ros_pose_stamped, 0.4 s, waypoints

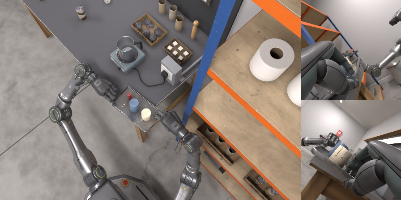R 559 240 23, 0 75 -67, -3 66 75, 8, tips 18 38 148, 28 64 148, 7 65 149, -12 51 66, -26 50 61. L 433 465 22, 10 -72 -69, -3 69 -72, 3, tips 19 -38 149, 20 -64 149, 8 -52 80, -11 -49 71, -26 -48 64. Camera 267 -63 1448, 22 26 -94, 74 -67 -2
right_pose: {position: {x: 0.5592, y: 0.2403, z: 0.0227}, orientation: {x: -0.014, y: 0.912, z: 0.409, w: 0.007}}
right_gripper: {position: 0.0081}
right_thumb: {thumb_x: 0.0177, thumb_y: 0.0385, thumb_z: 0.1476}
right_index: {index_x: 0.0281, index_y: 0.0641, index_z: 0.1484}
right_middle: {middle_x: 0.0073, middle_y: 0.0647, middle_z: 0.1488}
right_ring: {ring_x: -0.0118, ring_y: 0.0513, ring_z: 0.0665}
right_little: {little_x: -0.0259, little_y: 0.0497, little_z: 0.0606}
left_pose: {position: {x: 0.4330, y: 0.4655, z: 0.0218}, orientation: {x: -0.036, y: 0.919, z: -0.391, w: 0.040}}
left_gripper: {position: 0.0025}
left_thumb: {thumb_x: 0.0192, thumb_y: -0.0377, thumb_z: 0.1487}
left_index: {index_x: 0.0201, index_y: -0.0637, index_z: 0.1486}
left_middle: {middle_x: 0.0076, middle_y: -0.0523, middle_z: 0.0799}
left_ring: {ring_x: -0.0115, ring_y: -0.0495, ring_z: 0.0709}
left_little: {little_x: -0.0257, little_y: -0.0480, little_z: 0.0645}

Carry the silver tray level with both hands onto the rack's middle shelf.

right_pose: {position: {x: 0.5593, y: 0.2411, z: 0.0249}, orientation: {x: -0.012, y: 0.917, z: 0.398, w: 0.004}}
right_gripper: {position: 0.0000}
right_thumb: {thumb_x: 0.0221, thumb_y: 0.0693, thumb_z: 0.1347}
right_index: {index_x: 0.0252, index_y: 0.0519, index_z: 0.1429}
right_middle: {middle_x: 0.0069, middle_y: 0.0582, middle_z: 0.1464}
right_ring: {ring_x: -0.0120, ring_y: 0.0515, ring_z: 0.0663}
right_little: {little_x: -0.0254, little_y: 0.0498, little_z: 0.0604}
left_pose: {position: {x: 0.4331, y: 0.4647, z: 0.0258}, orientation: {x: -0.038, y: 0.919, z: -0.390, w: 0.036}}
left_gripper: {position: 0.0000}
left_thumb: {thumb_x: 0.0202, thumb_y: -0.0658, thumb_z: 0.1387}
left_index: {index_x: 0.0230, index_y: -0.0455, index_z: 0.1408}
left_middle: {middle_x: 0.0076, middle_y: -0.0533, middle_z: 0.0769}
left_ring: {ring_x: -0.0121, ring_y: -0.0504, ring_z: 0.0683}
left_little: {little_x: -0.0250, little_y: -0.0484, little_z: 0.0629}
